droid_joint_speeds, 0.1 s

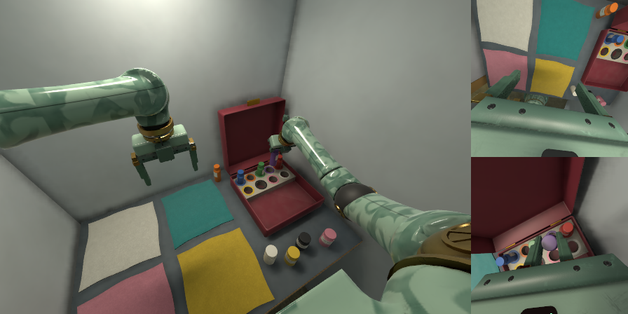R joints 37 32 -8 67 52 -82 30, 604 -472 182, 52 -11 -85, -21 -98 -1, 27. L joints 104 3 -101 74 135 -100 100, 475 -27 355, 0 0 -100, 0 -100 0, 110. Torso joints 449. Camera 110 -36 697, 68 -32 -66, -43 -90 0

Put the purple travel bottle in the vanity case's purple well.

[0.15, -0.10, -0.09, -0.43, -0.14, 0.34, -0.23, 0.80, 0.01, 0.00, 0.00, 0.01, 0.00, 0.00, 0.01, 0.00, 0.000]
